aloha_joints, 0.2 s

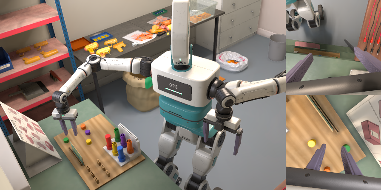R joints 102 63 -111 75 -82 81 -19, 501 -478 103, 0 1 -100, 48 -88 0, 47. L joints 9 119 14 128 -53 89 -141, 289 333 285, 0 0 -100, 0 100 0, 128. Torso joints 316. Base. Camera 1161 690 1259, -60 -53 -60, -61 79 -9
[0.155, 2.085, 0.238, 2.234, -0.928, 1.549, -2.462, 1.00, 1.775, 1.107, -1.938, 1.301, -1.427, 1.413, -0.333, 0.37, 0.316, 0.000, 0.000, 0.000]

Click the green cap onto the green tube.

[0.153, 2.085, 0.238, 2.234, -0.928, 1.549, -2.462, 1.00, 1.699, 1.076, -1.934, 1.129, -1.413, 1.368, -0.435, 0.37, 0.316, 0.000, 0.000, 0.000]
